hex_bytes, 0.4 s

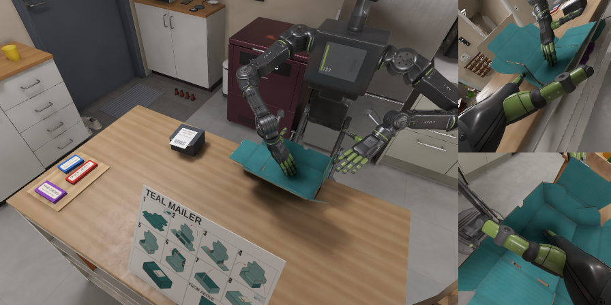R 212 822 775, -21 92 32, 83 34 -43, 96, tips 123 19 41, 27 144 97, 2 154 101, -16 145 97, -38 123 85. L 518 775 713, -7 100 -3, 86 7 50, 96, tips 123 -19 41, 31 -151 87, 4 -154 102, -17 -145 97, -38 -123 85. Base. Camera 1702, 2 71 70, 100 -3 0

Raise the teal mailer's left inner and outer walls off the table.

7FE8008018008008000008008008008008008008748A27377BF7D18378008008005AC8F36B25B17F9903000800800800770848873800800800800800800800800800800800800
